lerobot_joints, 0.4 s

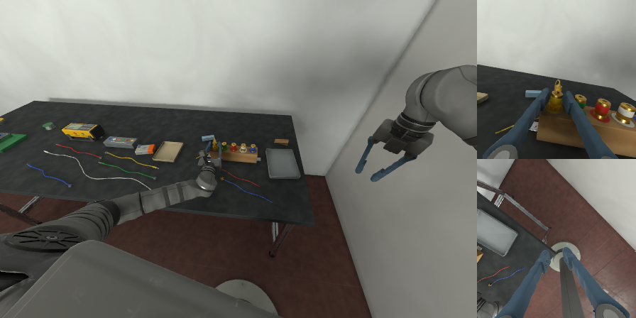R joints 82 49 -66 103 141 -139 -46, 520 -267 244, 0 0 -100, -49 -87 0, 28. L joints 24 44 -55 99 -32 -70 -58, 658 329 85, 97 24 0, 24 -97 0, 29. Camera 97 24 628, 66 21 -72, 30 -95 0
{"right_j1.pos": 81.7, "right_j2.pos": 48.8, "right_j3.pos": -66.2, "right_j4.pos": 102.5, "right_j5.pos": 141.3, "right_j6.pos": -138.8, "right_j7.pos": -45.6, "right_grip.pos": 23, "left_j1.pos": 24.2, "left_j2.pos": 44.4, "left_j3.pos": -55.3, "left_j4.pos": 99.0, "left_j5.pos": -32.0, "left_j6.pos": -69.8, "left_j7.pos": -58.2, "left_grip.pos": 24}

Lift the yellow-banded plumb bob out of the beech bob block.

{"right_j1.pos": 81.6, "right_j2.pos": 48.8, "right_j3.pos": -66.2, "right_j4.pos": 102.5, "right_j5.pos": 141.3, "right_j6.pos": -138.8, "right_j7.pos": -45.6, "right_grip.pos": 23, "left_j1.pos": 24.0, "left_j2.pos": 44.0, "left_j3.pos": -55.5, "left_j4.pos": 98.1, "left_j5.pos": -32.8, "left_j6.pos": -69.5, "left_j7.pos": -57.5, "left_grip.pos": 0}
